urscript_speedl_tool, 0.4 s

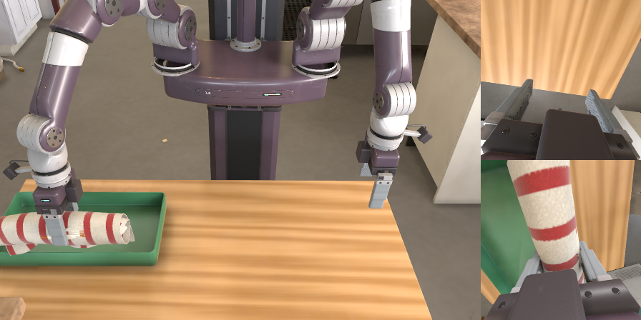R -353 703 636, 1 99 -14, -2 -14 -99, 60. L 296 669 736, 0 100 0, 2 0 100, 94. Base. Camera 1705, 1 63 78, 100 -1 0

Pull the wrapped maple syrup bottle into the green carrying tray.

speedl(in_tool([0.000, -0.060, 0.053, 0.00, -0.01, 0.00]), a=5) # right
rq_move(120) # right
speedl(in_tool([0.000, 0.000, 0.000, 0.00, 0.00, 0.00]), a=5) # left
rq_move(0) # left
set_base([0.000, 0.000, 0.000])
